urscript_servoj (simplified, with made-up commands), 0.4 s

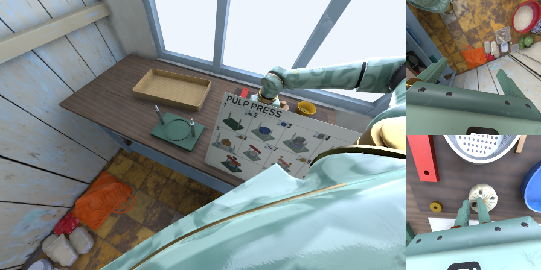R joints 86 81 -104 108 -122 76 43, 391 -442 53, -1 0 -100, -58 -82 0, 17. L joints 104 3 70 104 29 137 18, 326 553 330, 0 0 -100, 0 100 0, 110. Torso joints 277. Base. Head -28 58. Camera 153 -33 557, 47 -25 -85, -47 -88 0
right: servoj([1.5089, 1.4179, -1.8184, 1.8866, -2.1359, 1.3341, 0.7555])
right: rq_move(215)
left: servoj([1.8185, 0.0560, 1.2304, 1.8209, 0.5012, 2.3958, 0.3202])
left: rq_move(0)
set_torso([0.277])
set_base([0.000, 0.000, 0.0000])
set_head([-0.4898, 1.0122])

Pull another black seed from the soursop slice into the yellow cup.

right: servoj([1.5021, 1.4144, -1.8188, 1.8826, -2.1358, 1.3262, 0.7586])
right: rq_move(221)
set_base([0.000, 0.000, 0.0003])
set_head([-0.4872, 1.0116])
